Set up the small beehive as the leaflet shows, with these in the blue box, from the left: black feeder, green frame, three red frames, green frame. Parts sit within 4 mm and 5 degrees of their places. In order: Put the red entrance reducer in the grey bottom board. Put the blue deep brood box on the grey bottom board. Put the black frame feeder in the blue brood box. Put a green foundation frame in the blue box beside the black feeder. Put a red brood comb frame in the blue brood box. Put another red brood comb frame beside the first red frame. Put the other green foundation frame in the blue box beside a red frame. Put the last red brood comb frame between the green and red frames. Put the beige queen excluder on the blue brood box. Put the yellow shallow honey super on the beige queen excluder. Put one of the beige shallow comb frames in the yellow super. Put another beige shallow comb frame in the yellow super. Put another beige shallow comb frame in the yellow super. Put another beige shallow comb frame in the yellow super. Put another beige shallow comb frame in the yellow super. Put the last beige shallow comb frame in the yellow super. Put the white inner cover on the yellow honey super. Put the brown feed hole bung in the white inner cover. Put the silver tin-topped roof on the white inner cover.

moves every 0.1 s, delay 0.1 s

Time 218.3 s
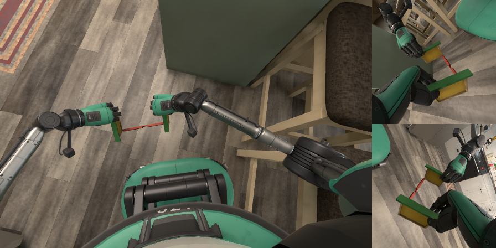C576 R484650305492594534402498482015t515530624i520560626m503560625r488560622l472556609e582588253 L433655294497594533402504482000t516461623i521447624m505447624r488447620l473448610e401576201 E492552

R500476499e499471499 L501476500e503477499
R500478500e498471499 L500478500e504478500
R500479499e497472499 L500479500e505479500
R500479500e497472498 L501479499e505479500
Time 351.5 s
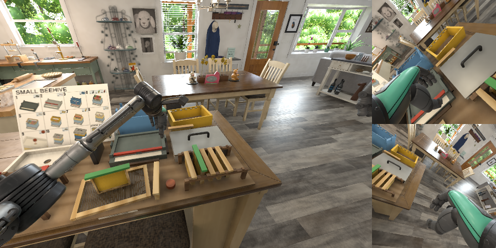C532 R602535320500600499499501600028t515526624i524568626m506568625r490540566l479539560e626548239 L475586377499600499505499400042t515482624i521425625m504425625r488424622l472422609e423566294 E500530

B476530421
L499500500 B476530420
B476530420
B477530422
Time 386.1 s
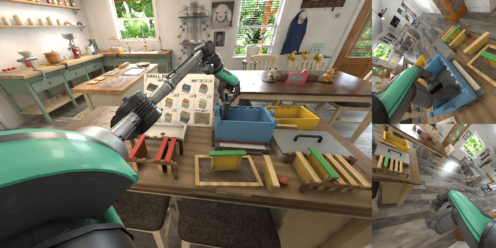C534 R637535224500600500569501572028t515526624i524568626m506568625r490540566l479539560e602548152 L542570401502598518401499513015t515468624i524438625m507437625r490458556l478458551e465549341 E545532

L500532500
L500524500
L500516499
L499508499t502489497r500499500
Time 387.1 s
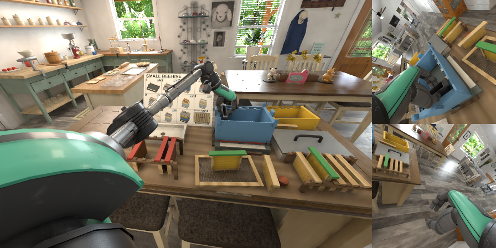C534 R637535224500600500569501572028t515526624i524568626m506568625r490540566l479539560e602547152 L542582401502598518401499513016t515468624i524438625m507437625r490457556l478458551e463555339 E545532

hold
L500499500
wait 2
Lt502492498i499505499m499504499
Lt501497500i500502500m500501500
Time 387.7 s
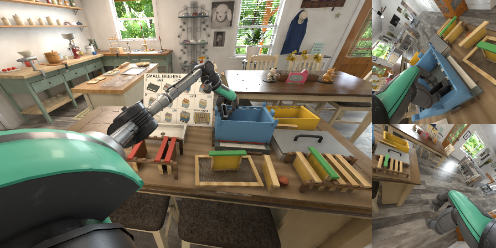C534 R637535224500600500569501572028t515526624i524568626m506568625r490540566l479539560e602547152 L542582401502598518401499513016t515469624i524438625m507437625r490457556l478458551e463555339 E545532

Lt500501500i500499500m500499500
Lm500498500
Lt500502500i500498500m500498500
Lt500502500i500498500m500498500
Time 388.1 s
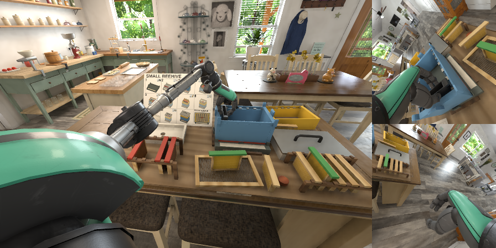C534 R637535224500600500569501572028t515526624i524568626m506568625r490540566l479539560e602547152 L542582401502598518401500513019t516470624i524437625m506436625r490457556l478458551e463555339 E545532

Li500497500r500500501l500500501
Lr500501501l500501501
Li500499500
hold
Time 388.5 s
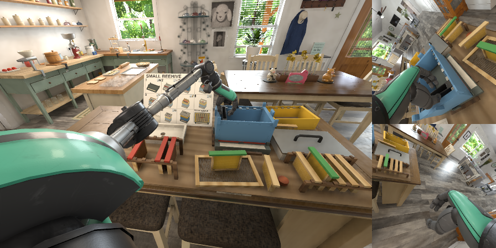C534 R637535224500600500569501572028t515526624i524568626m506568625r490540566l479539560e602547152 L542582401502598518401500513022t516471624i524434625m506434625r490458557l478459551e463555340 E545532

Lt500502500
L500499500
Lt499502500
L500498500
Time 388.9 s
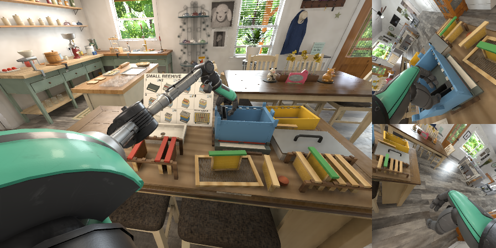C534 R637535224500600500569501572028t515526624i524568626m506568625r490540566l479539560e602547152 L542582401502598518401500513023t515472624i524434625m506434625r490458557l478459552e463555340 E545532

L500496500
L500488500t500501500r500500502l501500501
L500481500m500499500r500500504l501501503
L500480499r500501503
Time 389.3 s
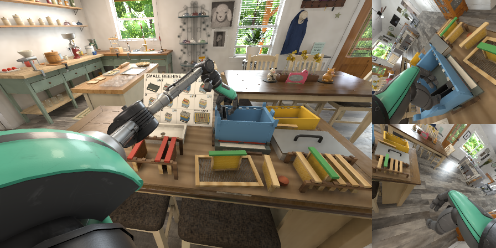C534 R637535224500600500569501572028t515526624i524568626m506568625r490540566l479539560e602547152 L542578401502598518401500513024t515473624i524434625m506434625r490458558l478459552e464553340 E545532

L500485499i500499500r500503504l501502504
L499491500r500502504l500501505
hold
hold
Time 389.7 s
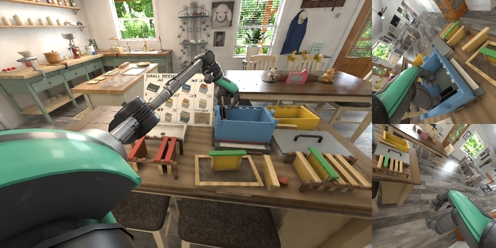C534 R637535224500600500569501572028t515526624i524568626m506568625r490540566l479539560e602547152 L542573401502598518401499513025t515473624i524433625m506433625r490461563l479461557e465551340 E545532

Lr500500502
hold
Lr500499501l501500501
Lr500499501
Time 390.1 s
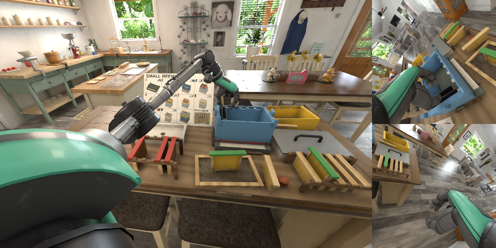C534 R637535224500600500569501572028t515526624i524568626m506568625r490540566l479539560e602547152 L542573401502598518401500513025t515473624i524433625m506433625r490461565l478461559e465551340 E545532

hold
hold
L502505511
L503511522
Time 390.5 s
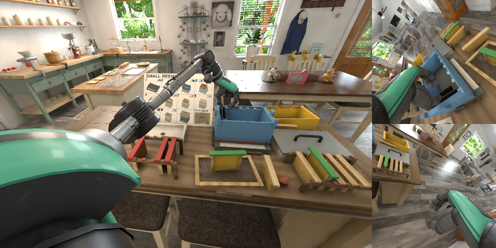C534 R637535224500600500569501572028t515526624i524568626m506568625r490540566l479539560e602547152 L542573402502598518401500513025t515473624i524433625m506433625r490460566l479461560e467550340 E545532

L504513526
L504512527
L503512521
L502511511501500501500
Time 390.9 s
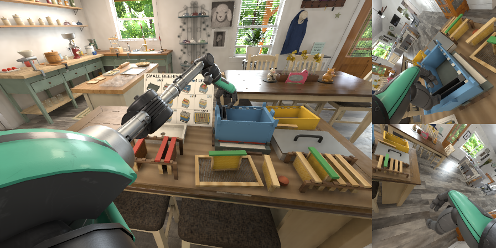C534 R637535224500600500569501572028t515526624i524568626m506568625r490540566l479539560e602547151 L543578413502599517401500513025t515473624i524433625m506433625r490460566l479461560e480542339 E545532

L500508505
hold
hold
L500500500
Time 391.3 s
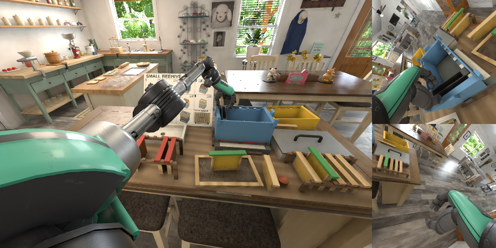C534 R637535224500600500569501572028t515526624i524568626m506568625r490540566l479539560e602547152 L543581415501598518401499513025t515473624i524433625m506433625r490460566l479461560e484540338 E545532

hold
hold
Lt500496500i500505500m500505500
hold
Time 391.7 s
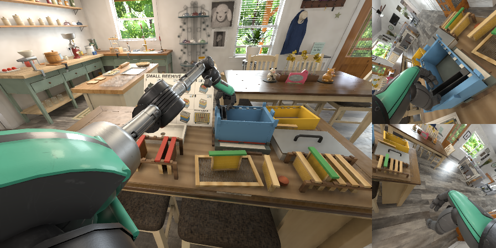C534 R637535224500600500569501572028t515526624i524568626m506568625r490540566l479539560e602547152 L543581415501598518401499513025t515473624i524433625m506433625r490460566l479461560e483540338 E545532

L500500500i500506500
Lt500497500m500502500
Lt500499500
Lt500498499i499502499m500501499r500500497l500500498
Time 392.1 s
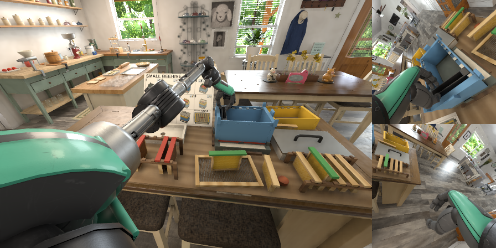C534 R637535224500600500569501572028t515526624i524568626m506568625r490540566l479539560e602547152 L543581415501598518401499513015t515469624i524439626m506438625r490460566l479461560e483540338 E545532

Lt500497499i499502499m500502499l500500497
Lt500500501i500499500m500501500r499500500l499500500
Lt500501500i500500501m500500501r500500502l500500501
Lt500499500i500501500m500501500r500499500l500499500
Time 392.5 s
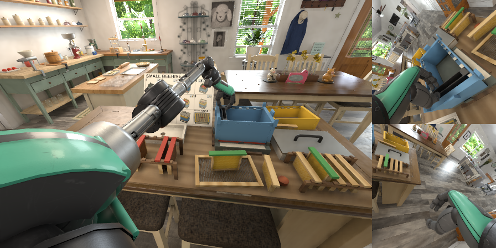C534 R637535224500600500569501572028t515526624i524568626m506568625r490540566l479539560e602547152 L543581415501598518401499513012t515467624i523440625m506440625r490460564l478461558e483540338 E545532

Lt500499500i500499500m500499500r500500501l501500501
Li500499500
hold
hold
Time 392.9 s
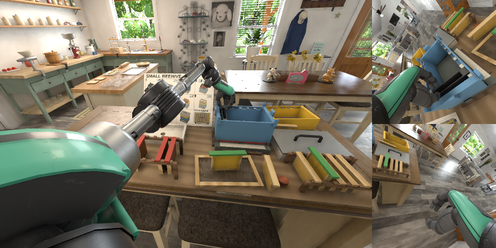C534 R637535224500600500569501572028t515526624i524568626m506568625r490540566l479539560e602547152 L543581415501598518401499513013t515467624i523439626m506439625r490460566l479461560e483540338 E545532

L500500500
L499501500
L499501500
L498501500
L499501500
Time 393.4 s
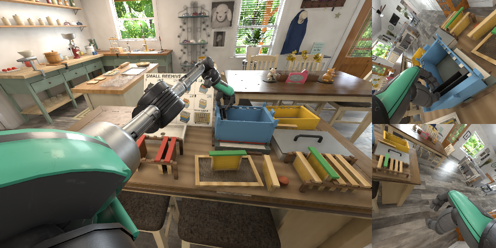C534 R637535224500600500569501572028t515526624i524568626m506568625r490540566l479539560e602547152 L543582415501598518401499513013t515467624i523439626m506439625r490460566l479461560e483541339 E545532

L499501500
L500500500
Lt500501501
L501500500
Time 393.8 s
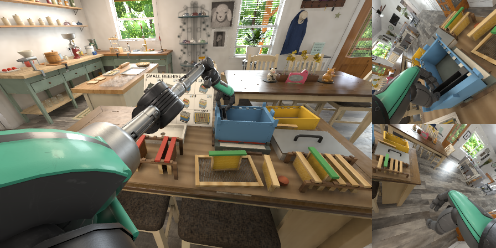C534 R637535224500600500569501572028t515526624i524568626m506568625r490540566l479539560e602547152 L543582415501598518401499513012t515466624i523439626m506439625r490460566l479461560e483541339 E545532

L502500500
Lt500501500
L499499500
hold
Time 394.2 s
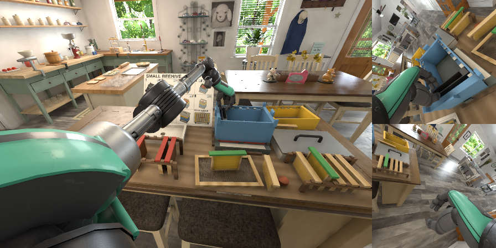C534 R637535224500600500569501572028t515526624i524568626m506568625r490540566l479539560e602547152 L543582415501598518401499513013t515467625i523439626m506439625r490460566l479461560e483540338 E545532

L499500500
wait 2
L500499500t500507500i500494500m500495500
L500498500t500508500
Lt500509500
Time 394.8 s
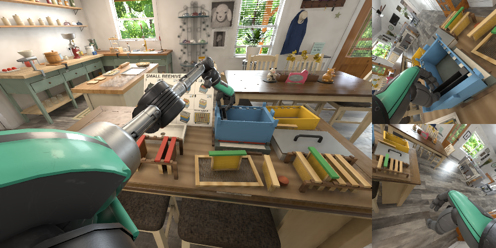C534 R637535224500600500569501572028t515526624i524568626m506568625r490540566l479539560e602547152 L543582415501598518401499513017t515469624i523437626m506436625r490460566l479461560e483540338 E545532

L499498500t500508500
L499497500m500499500
L499496500
L499491495t500499501
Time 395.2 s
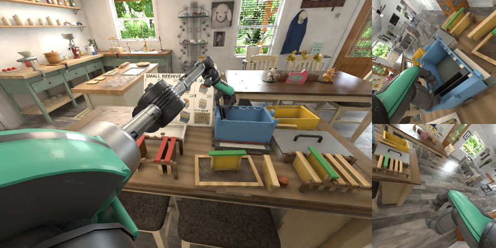C534 R637535224500600500569501572028t515526624i524568626m506568625r490540566l479539560e602547152 L543581415501598518401499513028t515476624i524433626m506434625r490460566l479461560e483540338 E545532

L499487491t500497501
L498487490t500496500
L498490492
L499494495
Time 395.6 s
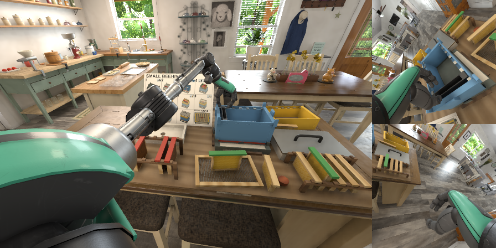C534 R637535224500600500569501572028t515526624i524568626m506568625r490540566l479539560e602547152 L543576412501598518401499513025t515474625i524433626m506433625r490460566l479461560e476545340 E545532

hold
hold
hold
hold
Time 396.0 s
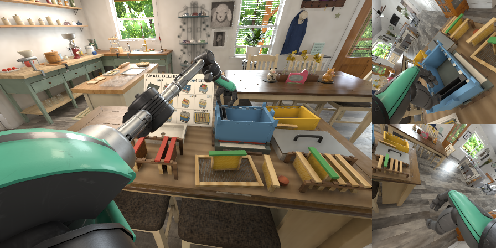C534 R637535224500600500569501572028t515526624i524568626m506568625r490540566l479539560e602547152 L543575411501598518401499513024t515473624i524433626m506433625r490460566l479461560e476545340 E545532

L500489500
L500479500
L500478500
L500484499
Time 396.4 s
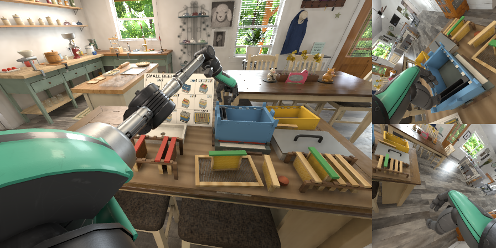C534 R637535224500600500569501572028t515526624i524568626m506568625r490540566l479539560e602547152 L543569411501598518401499513024t515473624i524433626m506433625r490460566l479461560e477541340 E545532

L500491500
hold
hold
hold
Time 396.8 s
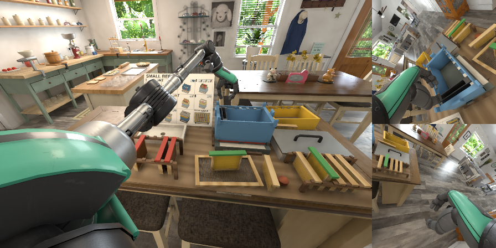C534 R637535224500600500569501572028t515526624i524568626m506568625r490540566l479539560e602547151 L543567411501598518401499513024t515473624i524433626m506433625r490460566l479461560e478540340 E545532

hold
B500500490
B500499473
L501499499 B499498457
B499498446
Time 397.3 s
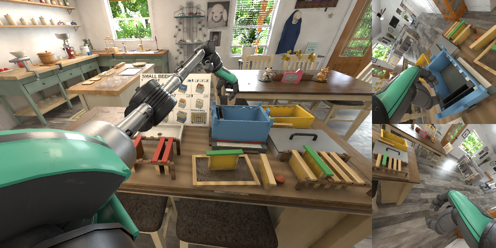C534 R637534224500600499569501572028t515526624i524568626m506568625r490540566l479539560e601547149 L543567411501598518401499513025t515473624i524433626m506433625r490460566l479461560e480540340 E545532

B499498440
B499498442
B499499452
B499500467
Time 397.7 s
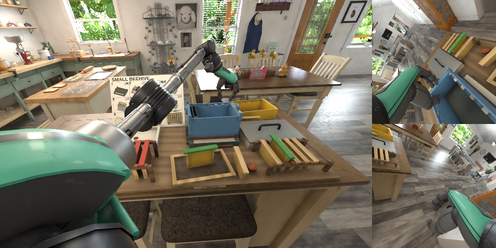C533 R637535224500600500569501572028t515526624i524568626m506568625r490540566l479539560e600548150 L543566411501598518401499513025t515473624i524433626m506433625r490460566l479461560e479540340 E544532

B499500485
hold
hold
hold
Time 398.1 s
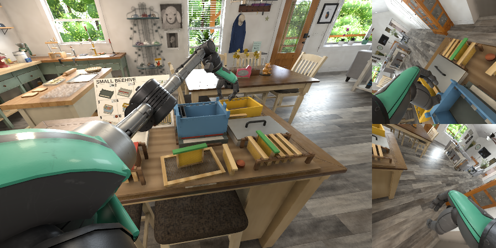C534 R637535224500600500569500572028t515526624i524568626m506568625r490540566l479539560e602547152 L543567411501598518401499513025t515473624i524433626m506433625r490460566l479461560e478540340 E545532

hold
hold
hold
L508502491500498500500t500503500i500497500m500497500
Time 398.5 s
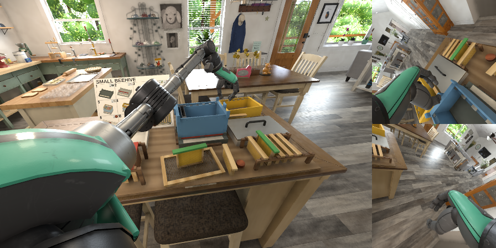C534 R637535224500600500569501572028t515526624i524568626m506568625r490540566l479539560e602547152 L543567411501598518401499513025t515473624i524433626m506433625r490460566l479461560e478540340 E545532

L518506481500496500500t500504500
L527509471500495500500i500497500m500497500
L534510464500494500500
L536511461500493500500
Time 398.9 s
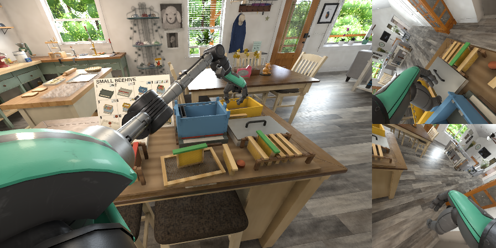C534 R637535224500600500569501572028t515526624i524568626m506568625r490540566l479539560e602547151 L554570400499598519400498505031t515477624i524430626m506430625r490460566l479461560e475549339 E545532

L536512461499493499500
L536512462499493499500
L537512462500493500500
L536512461500493500500e514507495
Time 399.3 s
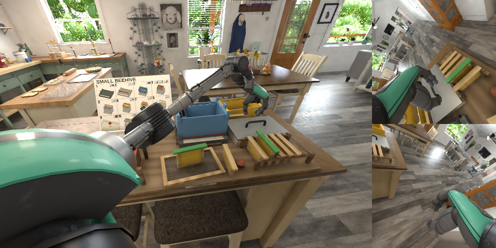C534 R637535224500600500569501572028t515526624i524568626m506568625r490540566l479539560e602547152 L570575383498598518400499494032t515477624i524430626m506430625r490460566l479461560e478556337 E545532

L534514463500493500500
L525524474500495500500
L514534485
L505531494500499499500
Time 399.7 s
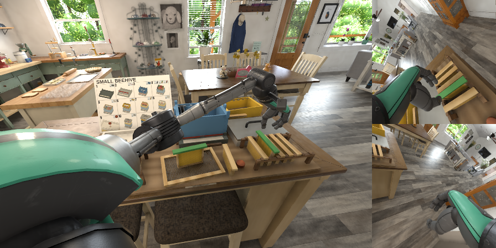C533 R637535224500600500569501572028t515526624i524568626m506568625r490540566l479539560e602548152 L581586372496598518401498487032t515477624i524430626m506430625r490460566l479461560e482560335 E545532

L500520499
L499509501
hold
hold
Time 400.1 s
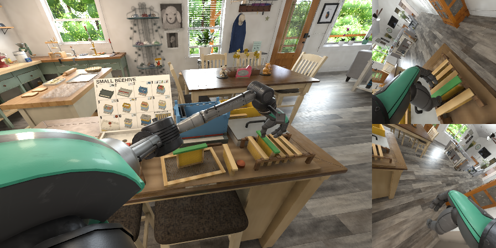C534 R637535224500600500569501572028t515526624i524568626m506568625r490540566l479539560e602548152 L581591371497598518401499486032t515477624i524430626m506430625r490460566l479461560e482563334 E545532

hold
hold
hold
L499508500
L499516499499500501500
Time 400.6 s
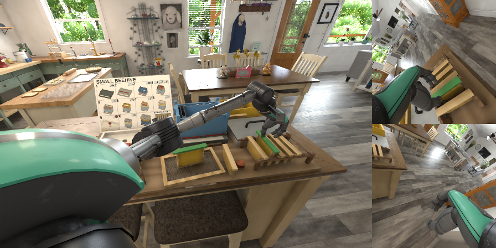C534 R637535224500600500569501572028t515526624i524568626m506568625r490540566l479539560e602547152 L581592371497598518401499486032t515477624i524430626m506430625r490460566l479461560e481563334 E545532

L499518499
L500514499
L500508500
hold
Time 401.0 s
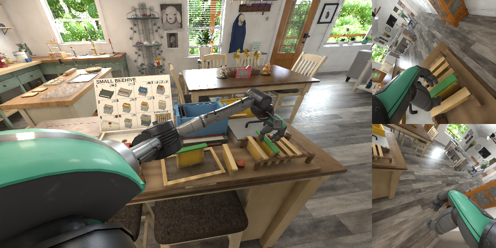C534 R637535224500600500569501572028t515526624i524568626m506568625r490540566l479539560e602548152 L581599371496598517401498486032t515477624i524430626m506430625r490460566l479461560e481566333 E545532

hold
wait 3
L501500499
hold
hold
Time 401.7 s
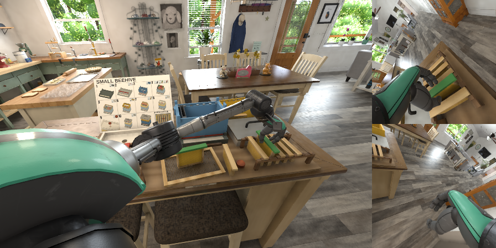C534 R637535224500600500569501572028t515526624i524568626m506568625r490540566l479539560e602548152 L581599371496598517401498487032t515477624i524430626m506430625r490460566l479461560e481566333 E545532

L500499500
hold
Lt500497500i500503500m500502500
Lt500495500i500506500m500508500
Lt500495500m500510500
Lt500495500i500506500m500505500
Lt500496500i500505500m500504500
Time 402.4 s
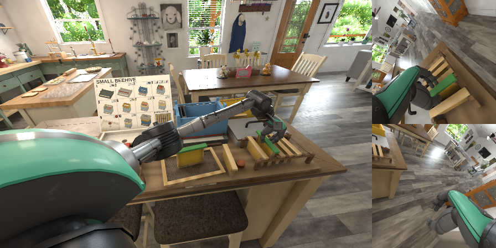C534 R637535224500600500569501572028t515526624i524568626m506568625r490540566l479539560e602548152 L581599371496598517401498487021t515472624i524435626m506438625r490460566l479461560e481566333 E545532

Lt500496500m499500500
Lt500499500i500501500m500501500
Lt500495499i500503499m500503499r500500499l500500499
Lt501492497i499504498m500504498r500500497l500500497
Ll501500497
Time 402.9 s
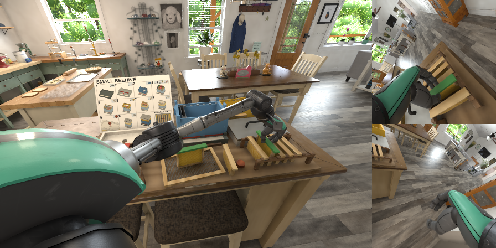C534 R637535224500600500569501572028t515526624i524568626m506568625r490540566l479539560e602548152 L581599371496598517401498487017t515470624i524439626m506439625r490460565l479461559e482566333 E545532

Lt501491498i499505499m500505499r500500497
Lm500505499r500500497l501499497
hold
L500498500r500500497
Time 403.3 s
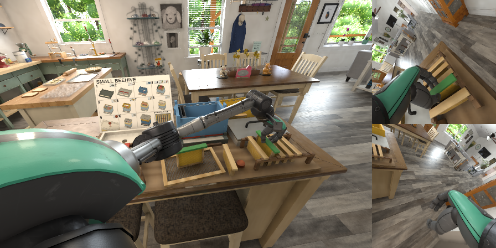C534 R637535224500600500569501572028t515526624i524568626m506568625r490540566l479539560e602548152 L581599371496598517401498487016t515470624i523439626m507439625r490460561l479460555e482566333 E545532

L500490500r500500497l500500498
L500480500
L500473500r500499497l500500498
L500471500
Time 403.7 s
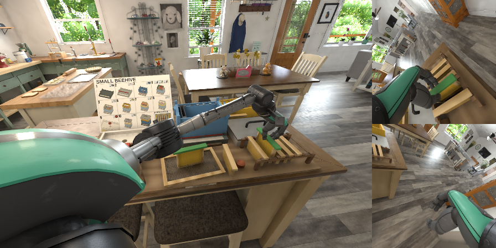C534 R637535224500600500569501572028t515526624i524568626m506568625r490540566l479539560e602548152 L581592371496598517401498486016t515470624i523439626m507439626r490460558l479460553e482563334 E545532

L500470500
L499471500r499499499l500499499
L498471500
L496470502
